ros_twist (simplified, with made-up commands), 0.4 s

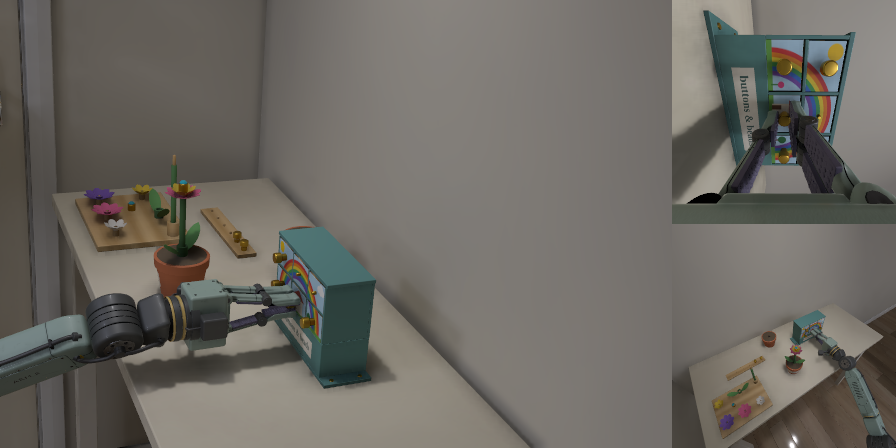R 869 -259 80, 97 25 0, 0 0 100, 13. Base. Camera 683 -1509 746, 18 90 -39, 98 -17 8

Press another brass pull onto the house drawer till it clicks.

twist: {linear: {x: -0.010, y: 0.000, z: 0.000}, angular: {x: 0.00, y: 0.00, z: 0.00}}
gripper: {position: 0.028}
cmd_vel: {linear: {x: 0.000, y: 0.000}, angular: {z: 0.000}}
